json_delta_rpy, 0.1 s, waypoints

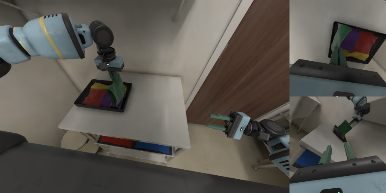R 419 -258 110, 9 99 -6, 51 1 86, 39. L 538 219 193, 1 0 -100, 1 100 0, 3. Base. Head 8 50. Camera 177 11 518, 64 9 -76, 15 -99 0

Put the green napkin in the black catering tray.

{"right": {"position": {"x": 0.5, "y": -0.1, "z": -0.2}}, "left": {"position": {"x": 1.9, "y": 28.6, "z": -1.0}, "rotation": {"roll": -0.3, "pitch": 0.0, "yaw": 0.1}, "grip": 0.00}, "base": {"forward": 0.1, "left": 0.6, "turn_left": 0.0}}
